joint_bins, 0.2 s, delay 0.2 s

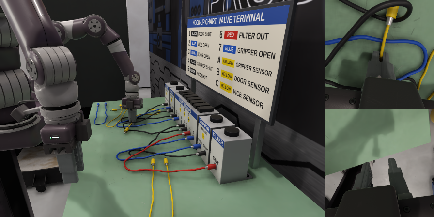R joints 52 13 7 125 1 34 -43, 249 -431 167, 1 0 -100, -18 -98 0, 30. L joints -3 32 37 87 22 30 -130, 430 129 14, -8 -18 -98, -92 40 0, 4. Torso joints 732. Base. Camera 345 -841 448, 23 91 -35, 97 -25 -1

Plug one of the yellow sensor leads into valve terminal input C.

128 128 128 128 128 128 128 81 142 129 124 123 121 136 122 0 128 128 128 128
